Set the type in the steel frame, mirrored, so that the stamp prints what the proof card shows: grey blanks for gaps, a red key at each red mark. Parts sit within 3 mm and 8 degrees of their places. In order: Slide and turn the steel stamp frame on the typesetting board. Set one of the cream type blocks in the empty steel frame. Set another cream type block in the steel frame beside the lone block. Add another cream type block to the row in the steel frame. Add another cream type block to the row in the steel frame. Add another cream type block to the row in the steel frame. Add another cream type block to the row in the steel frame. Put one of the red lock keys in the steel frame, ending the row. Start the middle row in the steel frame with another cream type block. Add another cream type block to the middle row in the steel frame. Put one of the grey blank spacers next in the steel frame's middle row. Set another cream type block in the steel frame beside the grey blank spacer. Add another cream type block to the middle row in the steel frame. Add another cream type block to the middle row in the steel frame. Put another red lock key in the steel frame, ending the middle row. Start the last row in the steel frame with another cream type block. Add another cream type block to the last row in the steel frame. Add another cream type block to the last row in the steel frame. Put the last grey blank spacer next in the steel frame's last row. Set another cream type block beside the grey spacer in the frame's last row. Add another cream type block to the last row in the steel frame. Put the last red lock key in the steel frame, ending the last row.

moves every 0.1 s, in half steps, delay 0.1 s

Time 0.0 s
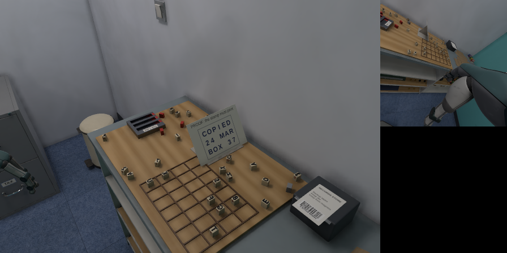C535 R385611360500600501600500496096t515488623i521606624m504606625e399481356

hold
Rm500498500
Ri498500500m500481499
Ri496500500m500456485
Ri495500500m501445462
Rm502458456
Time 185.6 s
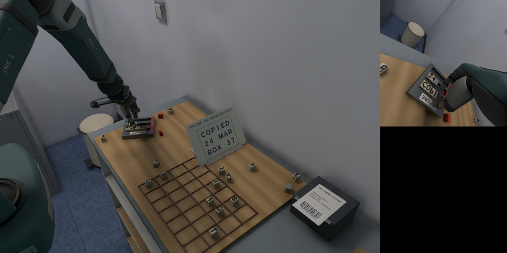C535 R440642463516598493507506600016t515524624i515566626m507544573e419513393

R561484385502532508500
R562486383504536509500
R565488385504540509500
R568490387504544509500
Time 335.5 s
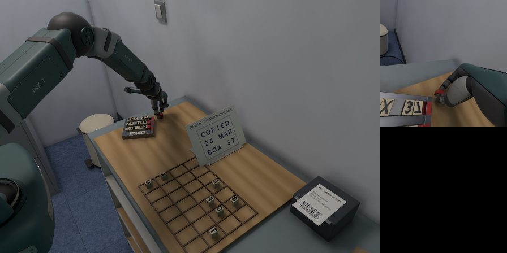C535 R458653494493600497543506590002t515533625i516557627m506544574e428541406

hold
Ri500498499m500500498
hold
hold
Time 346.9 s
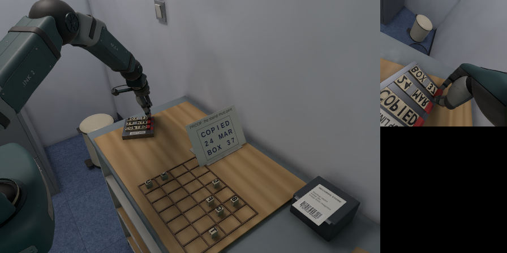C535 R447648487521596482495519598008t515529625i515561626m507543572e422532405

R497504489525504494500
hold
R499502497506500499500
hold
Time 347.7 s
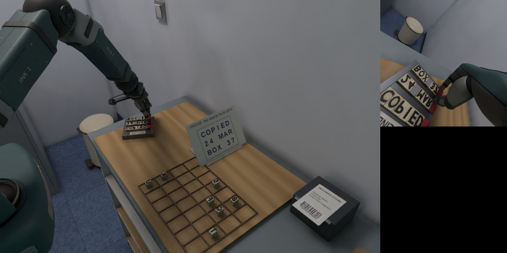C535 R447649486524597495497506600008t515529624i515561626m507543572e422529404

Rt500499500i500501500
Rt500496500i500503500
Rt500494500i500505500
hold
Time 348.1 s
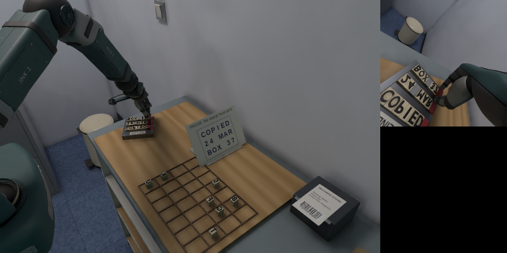C535 R447649486524597495497506600010t515529624i515563626m507543572e422529404

R501500498
Rt500494501
Rt500493501
hold
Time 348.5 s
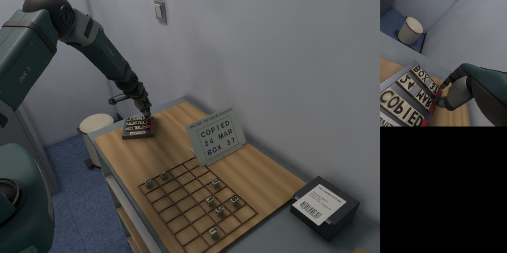C535 R447648486524597495497506600013t515527624i515567626m507543572e422529404

Rt500492501
Rt500491501
hold
Rt500490501
hold
R500500496t500490501
R503488492499496497500t500489501
R505474484498490492500
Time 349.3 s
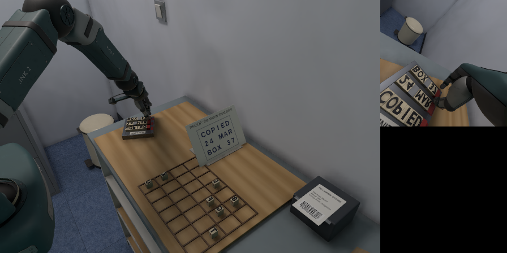C535 R447647485526597495495506600020t515520625i515567626m507543572e422528403

R513462468494474480500t500492501i500501499
R521458459490458468500t500506500m500500501
R523460453488448462500t500509500m500500502
R521464454489448460500t500509499
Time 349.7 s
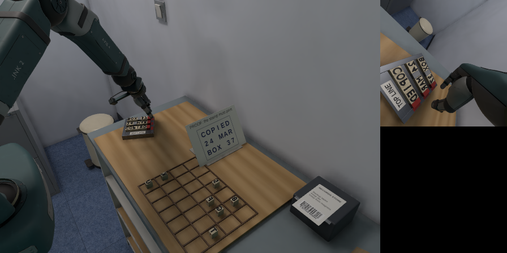C535 R452638477548588501468517593018t515523625i515568625m507543573e421519398

R518470460491456466500
R517474466492468476500
R513482475493480484500
R509488482496490491500i500499500
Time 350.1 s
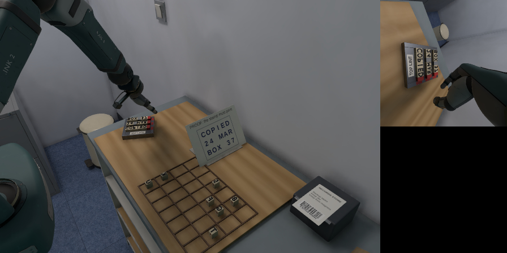C535 R455633471561579508453527584014t515526624i515568625m507543574e421513393

R506494490498496496500
hold
R503500499
hold
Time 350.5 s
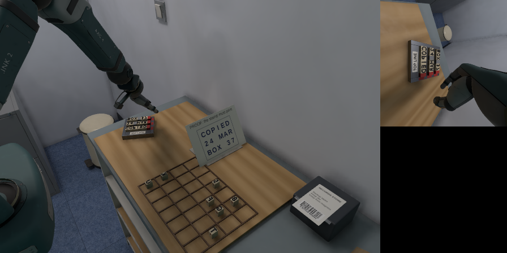C535 R456632470561579508452529583014t515527624i515567625m507543574e421512392

hold
hold
hold
hold
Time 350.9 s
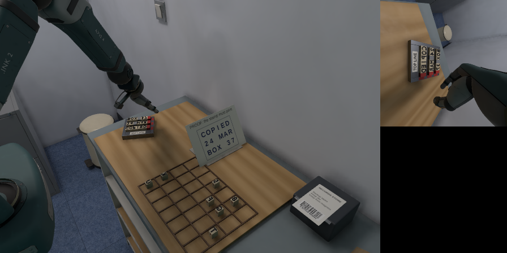C535 R456632470561579508452529583014t515527624i515567625m507543574e421512392

hold
hold
hold
hold
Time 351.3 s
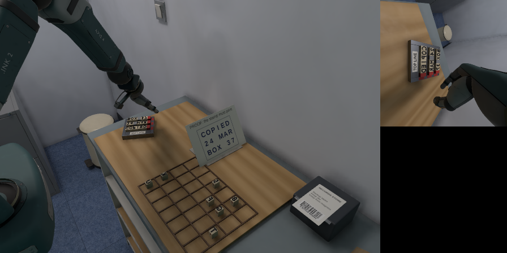C535 R456632470561579508452529583014t515527624i515567625m507543574e421512392

done
